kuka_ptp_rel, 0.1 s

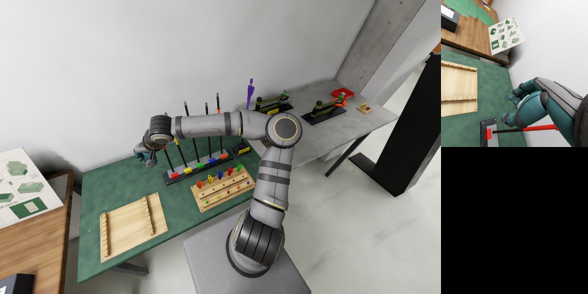R joints 51 60 102 116 -77 53 30, 444 206 326, 2 -1 -100, 72 69 1, 28, tips 13 19 105, 20 59 105, 5 60 105. Torso joints 588. Base. Camera 10 126 825, 59 -28 -76, -43 -90 0

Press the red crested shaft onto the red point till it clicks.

PTP_REL {A1 0.63, A2 -0.28, A3 2.91, A4 -0.45, A5 -1.06, A6 5.31, A7 6.20}
